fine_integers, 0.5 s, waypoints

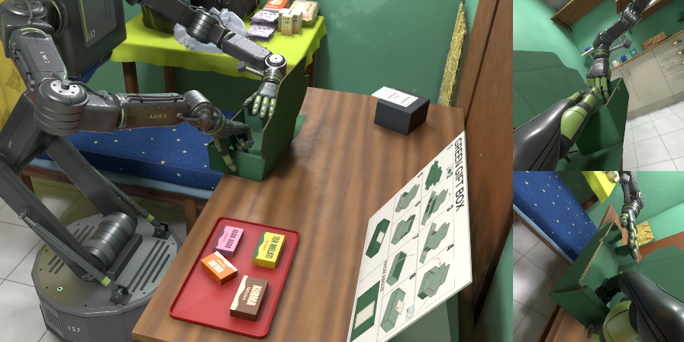R 516 -132 835, 34 -5 -94, 14 99 0, 27, tips 15 25 125, 24 67 125, 6 67 125, -10 40 66, -22 39 59. L 504 84 817, -6 -59 -80, -22 79 -57, 30, tips 56 -103 75, 27 -144 97, 5 -154 102, -18 -145 97, -40 -123 85. Base. Camera 872 -1246 1615, -22 79 -57, 96 28 2
51639,-13249,83499,1903,27876,-378,2717,1499,2501,12474,2369,6707,12516,626,6730,12502,-994,3990,6635,-2184,3944,5886,50431,8427,81719,2953,-28561,9328,3014,5590,-10344,7451,2659,-14359,9679,463,-15357,10188,-1794,-14508,9716,-3997,-12271,8465,0,0,0

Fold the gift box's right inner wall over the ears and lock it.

51557,-13688,83699,2306,27873,-166,2129,1496,2657,12449,2369,6307,12516,626,6332,12502,-994,4091,6637,-2168,3948,5897,52189,8098,79519,1948,-28450,9190,2944,5491,-10445,7448,2651,-14362,9674,458,-15355,10192,-1731,-14449,9772,-3994,-12283,8452,74,0,0
